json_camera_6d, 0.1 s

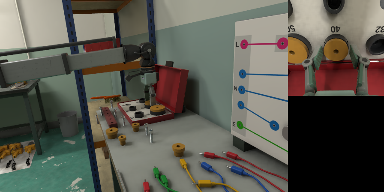R 28 22 910, 8 96 26, -32 -23 92, 57. Camera 310, -8 -96 -26
{"arm": {"position": [0.028, 0.022, 0.910], "rotation": [-0.944, 0.158, -0.290, -0.320, -0.226, 0.920], "gripper": 0.057}}

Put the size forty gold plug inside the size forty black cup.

{"arm": {"position": [0.028, 0.021, 0.909], "rotation": [-0.944, 0.157, -0.290, -0.320, -0.225, 0.920], "gripper": 0.065}}
